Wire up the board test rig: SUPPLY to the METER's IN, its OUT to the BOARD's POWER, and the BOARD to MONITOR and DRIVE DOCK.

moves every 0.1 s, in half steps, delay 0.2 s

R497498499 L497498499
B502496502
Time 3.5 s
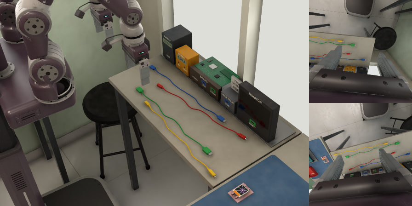C543 R468726536499600500452499587094e421620524 L433737609500600500452500588094e390626605

B508486506
B516474511
B523463516
B528456519
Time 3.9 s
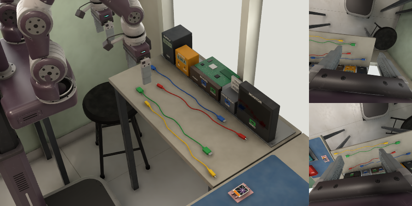C543 R472725535500600500450500587094e427620521 L436737607500600499450501587094e395626602

B530452520
B530452521
B526458519
B521466515
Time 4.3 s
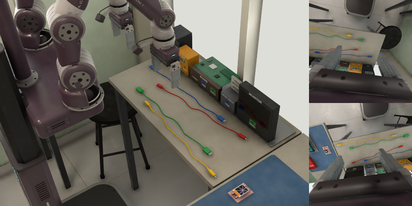C543 R497726529499600500445499583094e451620514 L456737599499600500445500584094e413626592

L491498504 B514478510
B506491504
hold
hold
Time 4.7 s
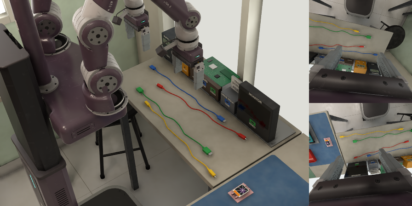C543 R509726528498600500442499582094e462620511 L466737596499600500442500582094e422626588

hold
hold
hold
hold
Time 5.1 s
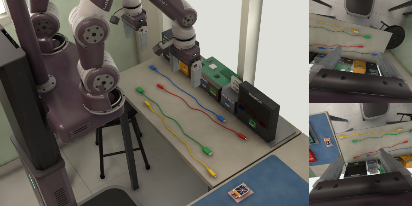C543 R507726528499600500442499582094e462620511 L464737596500600500442500582094e422626588

hold
hold
hold
hold
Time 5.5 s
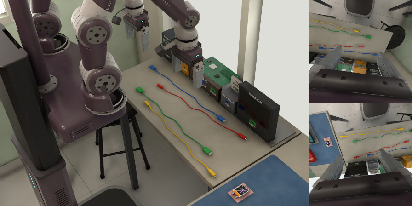C543 R507726528499600500442499582094e462620511 L465737596500600500442500582094e423626588

R499504498 L499504498
R499514498e500516500 L499514498e500516500
R498526501e497530499 L498526501e497530499
R498536501e500540500 L498536501e498538501
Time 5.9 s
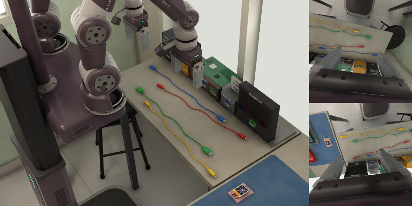C543 R507728528499600500442499582094e463621511 L465739596500600500442500582094e423627588

R497544499e504542502 L497546499e506542501
R497548499e507542503 L497548499e506544501
R497544499e503540501 L498542501e503542501
R497538499e500540500 L500538500e500540500
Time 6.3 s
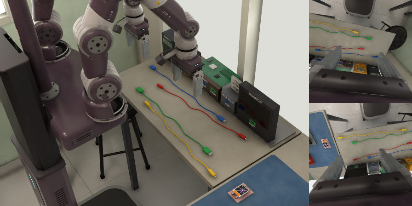C543 R507737528499600500442499582094e463630511 L465749596499600500442500582094e424637588

R497536499e500540500 L497538499e500540500
R497538499e500540500 L497538499e500540500
R498540501e500542500 L497540499e500540500
R498540501e500542500 L497540499e500542500
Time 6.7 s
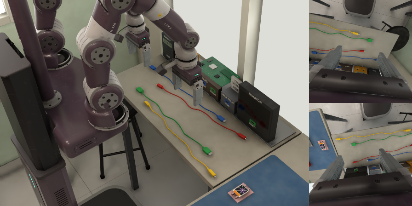C543 R507746528499600500442499582094e464639511 L465758596500600500442500582094e424645588

R497540499e500540500 L498540501e500542500
R497538499e500540500 L500538500e500540500
R499536498e499540498 L499536498e499538498
R500538500e500540500 L497538499e499540498
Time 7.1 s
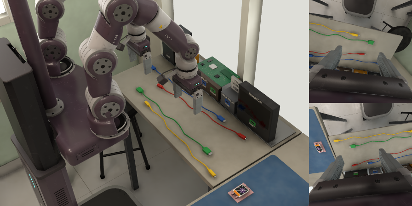C543 R507756528499600500442499582094e464648511 L465767596500600500442500582094e424655588

R498536501e500540500 L497538499e497540499
R497538499e497540499 L497538499e500540500
R497538499e499540498 L497538499e500540500
R497532499e496538498 L498532501e494538499
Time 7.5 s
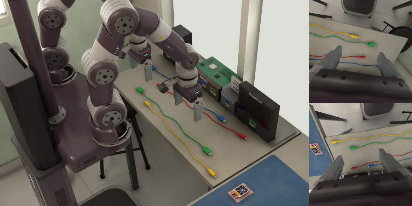C543 R507765528499600500442499582094e464657511 L465776596500600500442500582094e424664588

R497520499e491532497 L498520501e492530498
R497508499e493518497 L497510499e494516499
hold
hold
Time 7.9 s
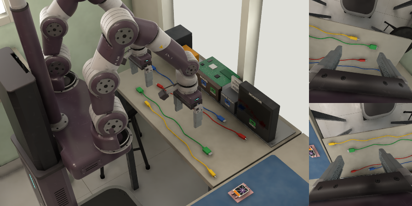C543 R507770528499600500442499582094e462664511 L465781596500600500442500582094e422670588

hold
hold
R512508504501512497460 L503502505502488499460
R526516507502526496460 L508506509502476496460
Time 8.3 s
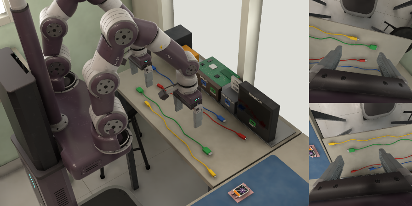C543 R507770528499600500442499582094e462664511 L465781596500600500442500582094e422670588

R534522508504532495460 L512510511504468495460
R537522509504534492474 L512512514506466494474
R540522509503536491500 L512510514506464494500
R539522508502536492500 L512510514505464497500
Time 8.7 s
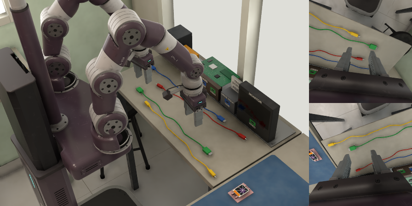C543 R515774530503600502462499593028e469666513 L467783599502600503426500567028e424671589

R539522508502536492500 L510510515505466497500
R537520509502534492500 L510510515507466496500
R537520509502534492500 L512508514507464496500
R536522507502534492500 L511508512507464496500
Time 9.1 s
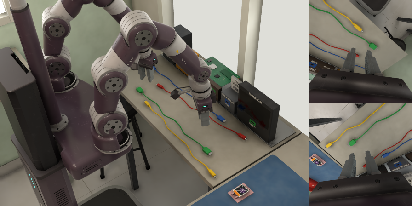C543 R524779532508600501489500599028e476670516 L470786602504600508410500544028e427673589

R536522507502536492500 L509508513506466498500
R536520507499536491500 L509508513506466498500
R539520508499534491500 L510508515508464497500
R539522508499534491500 L508508516508464497500
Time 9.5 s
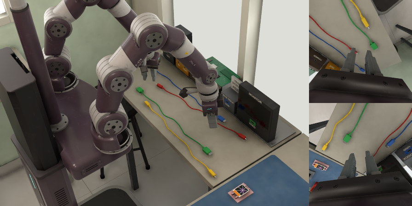C543 R532784533514599498516500599028e483674519 L473788605502599514402500519028e431675589

R536522507497536492500 L507508514507464500500
R535522506498536494500 L509508513507466500500
R535520506498536494500 L509508513507466500500
R535520506497534492500 L509508513507464500500
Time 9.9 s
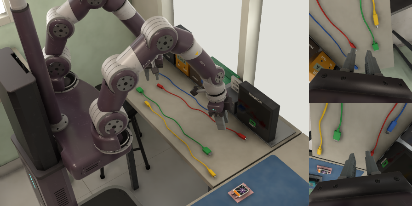C543 R541790535518598492542500591028e490680523 L475790608498598519400500491028e435679590

R535520506496534493500 L506510513506464501500
R535520506496536493500 L506510513506466501500
R532518505496530493500 L509512513507466503500
R524514503497522495500 L509512513507464503500
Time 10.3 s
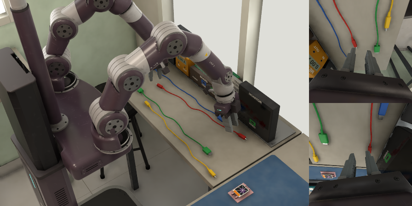C543 R550795536518597483565501576028e497688527 L478792611491597523407500464028e440683591

R511506502499514496500 L508514512507464503500
R501500502 L505516511507466503500
L504514509504472502500
L504510509503478501500
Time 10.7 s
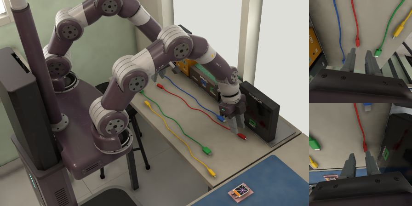C543 R553797537519596480574500568028e499691529 L480796614482595524420500440028e446689592

L502504506503488501500
hold
L497498499500500500500
hold
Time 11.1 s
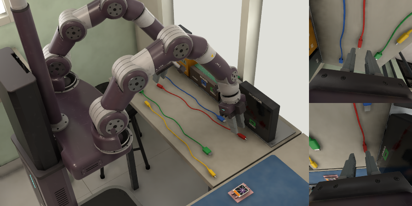C543 R553797537519596480573500568028e499691529 L481797615478595523426500432028e448691593

hold
hold
R497496499
L497498499
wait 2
R503526501498498501514 L503522498500498500500
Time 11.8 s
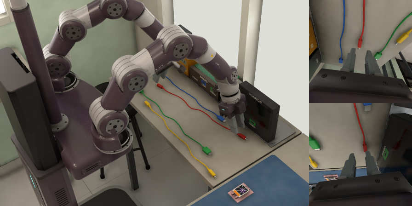C543 R553797537519596480573500568028e499691529 L481797615478595523426500432028e448691593

R507550500498496501500 L509544496500496500500
R506550501 L509548499
R500536500 L503540501
R496524501 L497528499
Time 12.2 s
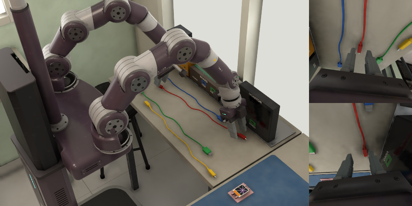C543 R555805537518596479572501569042e503697531 L482804615477595523428499431028e452697594

R496518501 L494518499
L497508499
R497510499
R497510499501500502460 L498506501500498500472
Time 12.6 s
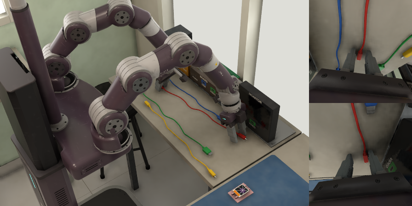C543 R555808537519596479572500569042e504700531 L482808615478595523428500431028e454700594

R497510499503500501460
R497510499502500499461 L498506501
hold
hold
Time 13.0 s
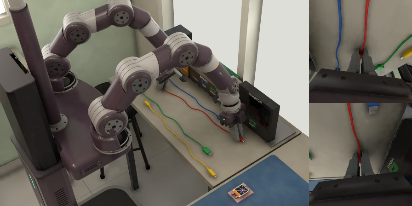C543 R554808536519596480572500569011e504699531 L482808615478595523428500430011e454700594

hold
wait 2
R499484510502498499500 L497474509499508498500
R493458519502492499500 L495446518498518497500
R476446535499484498500 L492444527496526498500
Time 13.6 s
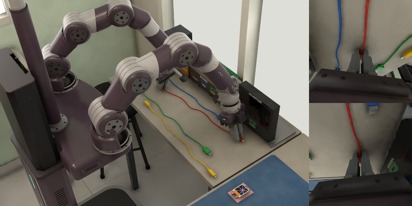C543 R554807537519596480572500570011e503699531 L482807615479595523427500432011e452698594

R459454554499476498500 L486460533496532498500
R454464564500470500500 L487472538495536496500
R453472567499470503500 L489478538496538498500
R454478569499470503500 L489482538497538499500
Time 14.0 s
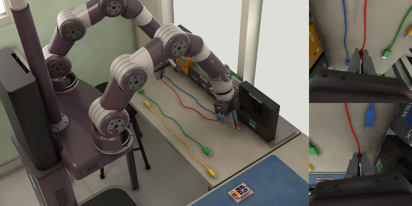C543 R547798548523596484558500581011e495691534 L480797622487596523413500451011e445689597

R456482568501470502500 L488486537497536499500
R453486567501470502500 L488490537497536499500
R453490567500470500500 L488492537499538498500
R453494567502468499500 L487494538500538500500
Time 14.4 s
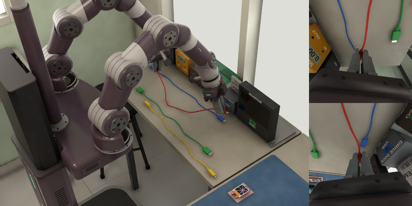C543 R538794563525596489539501592011e487687540 L478794631495597523402500478011e440686601

R453498567501468502500 L487496538500538500500
R453498567501470502500 L488496537500538500500
R455500566501470502500 L488498537501536502500
R455500566501470502500 L488498537503536501500
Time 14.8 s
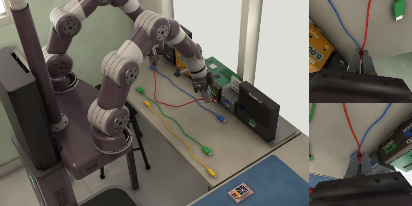C543 R528793578527596495516501599011e481687546 L476794639502597523400500508011e436684606

R453498567502468499500 L490498535502538499500
R453498567502468499500 L487498535500538500500
R453500567501470502500 L487498535502538499500
R455500566501470502500 L490496535502538499500
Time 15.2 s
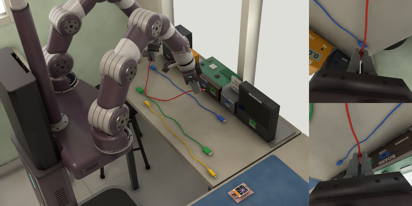C543 R518793593528596502492501600011e475688552 L474794647509597522407500536011e433683611

R454498564500470500500 L489496534503538501500
R454496564500470500500 L488496537504536499500
R454496564501470502500 L487496535505536497500
R454494564503470501500 L490494535505538497500
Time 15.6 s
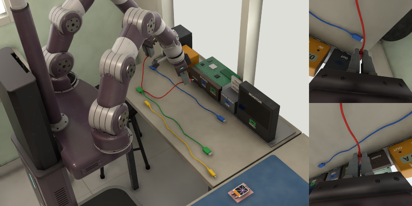C543 R508793608527596507469501595011e470690558 L471794656515597520420500560011e430683616

R454494562502470499500 L491492533507538496500
R462494554500474500500 L492492527506532494500
R472494540501480502500 L493492522504526495500
R484496520503490501500 L496494512503516498500
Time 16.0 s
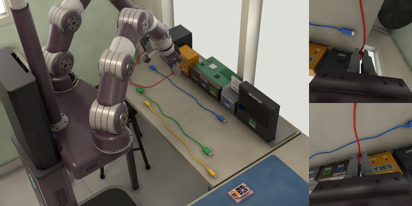C543 R498792622524596513449501586011e466694563 L469793663524595518439500579011e426684621

hold
hold
hold
hold
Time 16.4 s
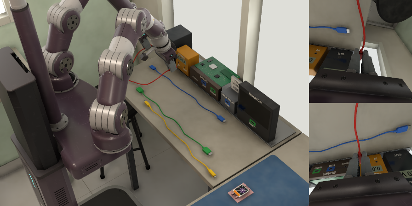C543 R496792624523596515445500584011e465694564 L469792665527595518445500583011e425684622

hold
L499498496
R502498496
L499498496
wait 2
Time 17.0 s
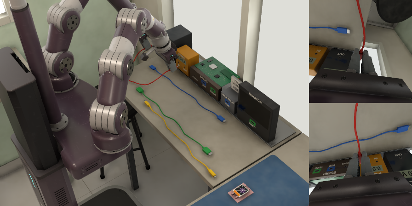C543 R497792624523596515445500584011e465694564 L469792665527595518445500583011e425684622

R488508525500498500500
R479520552
R484528556
R493530548
R506520530
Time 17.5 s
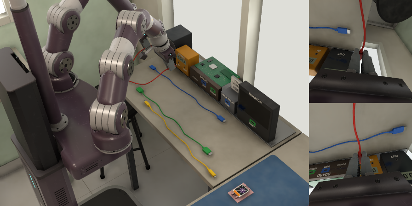C543 R494795632523596514445501583011e464702570 L469792665527595518445500583011e425684622

R517506518
R518500509
R514498507
R513498508
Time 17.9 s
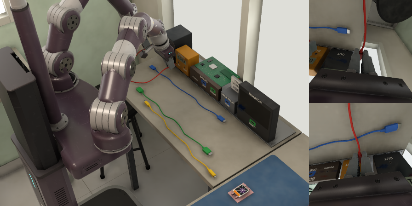C543 R496799638523596515445500583011e466708573 L469792665527595518445500583011e425684622

R514498507502500499500
R520500508502500496500
R521500510504500495500
R517500508
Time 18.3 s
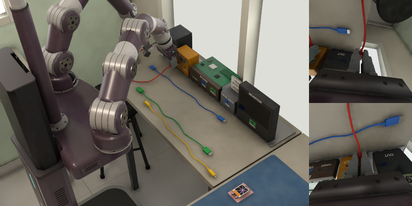C543 R498798640523596515444500583011e467711574 L469792665527595518445500583011e425684622

R516500506
hold
hold
R509500503502500496500
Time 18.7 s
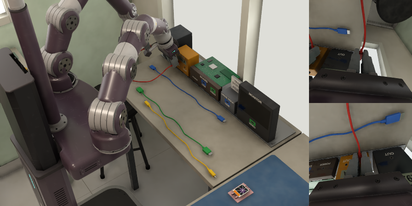C543 R499799641523596516444500583011e467711574 L469792664527595518445500583011e425684622

R506500501502500499500
R501500497500500500500
R497500495500500500500
hold
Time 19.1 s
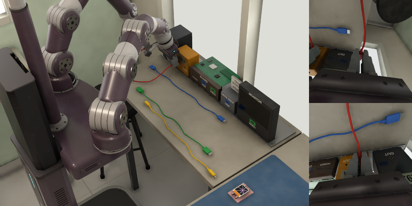C543 R499798641523596515444500583011e467711574 L469792665527595518445500583011e425684622

R497500495
hold
R497500495498500501500
hold
hold
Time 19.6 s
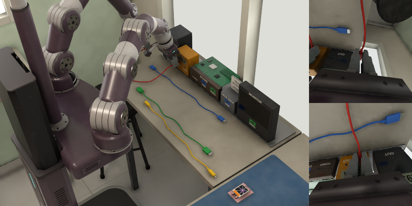C543 R499798641523596515445500583011e467710574 L469792665527595518445500583011e425684622

R497500495498500501516
hold
hold
hold
R498492494
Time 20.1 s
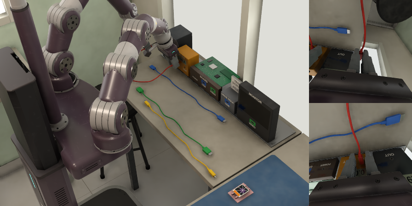C543 R498799641523596515445501583027e467711574 L469792665527595518445500583011e425684622

R495470482501504502500
R494450463501508502500 L503498493
R503460433500518500500 L519504475500500500500
R516482408498528501500 L539510457
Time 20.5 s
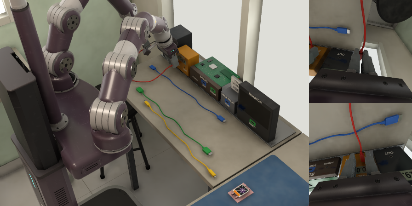C543 R498793637523596515447500585027e466704571 L469792665527595518445500583011e425684622

R522496396499532503500 L547516452
R523500394499532503500 L546518457
R521498395497532502500 L539520472
R518498394497534502500 L532518486
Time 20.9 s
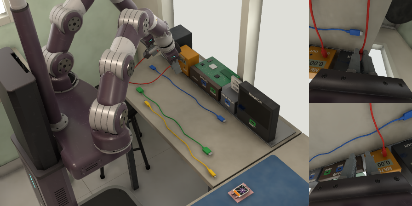C543 R502791616525596510467499594027e467692561 L478796656526595518445500583011e432686618

R520498396498534504500 L526510499
R521498395499532503500e517466460 L519502507e508508502
R520500393498532501500 L514496507
R518500394498532501500 L511496505
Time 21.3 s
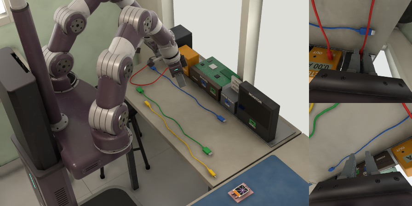C543 R507791594524597503491499600027e470684551 L485799655526595517445500583011e436690619

R520500393498532504500 L512498507
R523498394498534504500 L516498509501500497500
R522498396498534501500 L519500511502500496500
R521500397498532501500 L523500513504502495500
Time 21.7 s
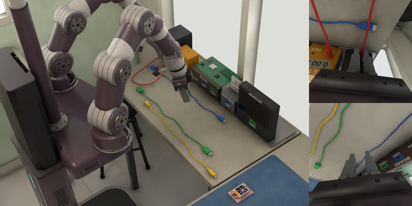C543 R511791571522597497515500599027e473679541 L486799657526595517444500583011e437691620

R521500397499532503500 L518498509
R524502395499534503500
R525502397498534501500 L517498508504500495500
R523500398498532501500
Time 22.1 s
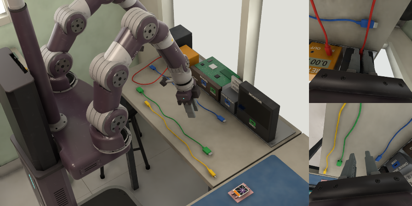C543 R515791548520598493539499592027e476676530 L487799657527595517445500583011e437692620

R523502398499532503500
R522506396499532503500
R523508398498532501500
R523512398498532501500
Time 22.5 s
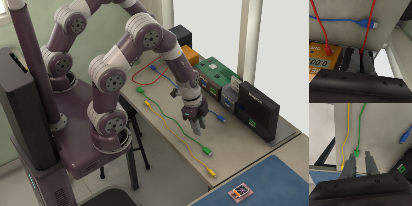C543 R520792526516598489560499580027e480675519 L487799657527595518445500583011e438692620

R523514398498534501500
R523516401498532501500
R519514413498528501500
R517512431500522500500
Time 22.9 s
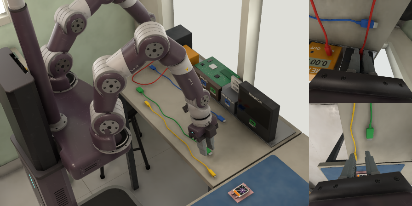C543 R524795504511598486577500564027e486677509 L487799657527595518445500583011e438692620

R512506461499512498500
R506502487497504499500
hold
hold
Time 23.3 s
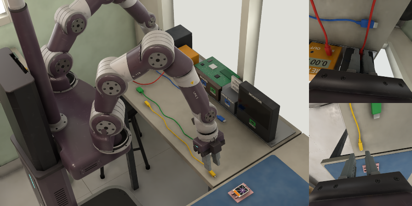C543 R526796495510598485583500555027e488679504 L487799657526595518445500583011e438692620

hold
hold
R504502502
R505502504
hold
